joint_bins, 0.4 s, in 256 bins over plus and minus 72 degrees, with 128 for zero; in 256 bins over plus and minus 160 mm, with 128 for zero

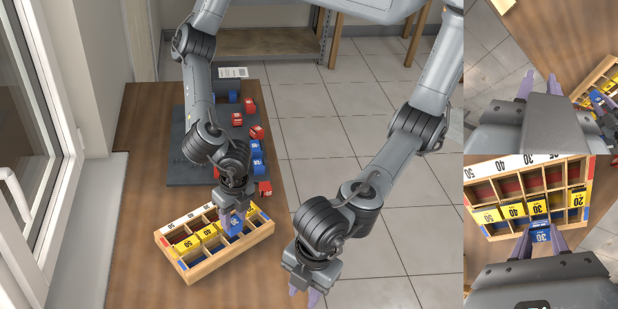R joints 23 16 -59 78 -67 -59 43, 340 -57 103, 0 0 -100, -97 24 0, 37. L joints 5 -2 1 92 -21 -97 20, 460 213 204, 0 0 -100, 0 -100 0, 30. Torso joints 622. Base. Camera 895 374 946, -59 -46 -66, -63 78 1

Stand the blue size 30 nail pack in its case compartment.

128 128 127 127 131 129 126 94 128 128 128 128 128 128 128 82 128 128 128 128
